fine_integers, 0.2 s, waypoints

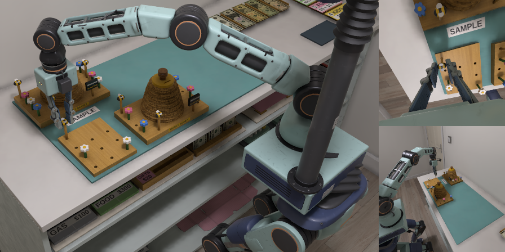R 542 446 101, 0 0 -100, 0 -100 0, 24. Base. Camera -430 917 1021, 52 -53 -67, -68 -73 5
54165,44623,10058,31408,-13,-10,2445,0,0,0

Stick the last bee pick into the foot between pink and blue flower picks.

54193,44085,12858,31422,-6,7,1436,-10,15,-3
